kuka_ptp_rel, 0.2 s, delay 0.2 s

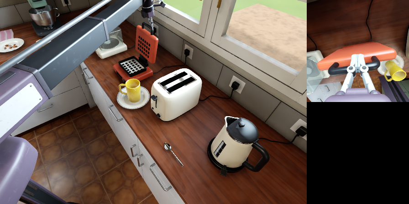R joints -78 293 311 -6 -83 42, 294 1082 305, 13 10 -99, 60 -80 0, 0. Torso joints 908. Camera 508 31 815, -13 65 -75, 98 18 -1

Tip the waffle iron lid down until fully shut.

PTP_REL {A1 -0.79, A2 -9.1, A3 -9.2, A4 -0.09, A5 -0.09, A6 0.80}
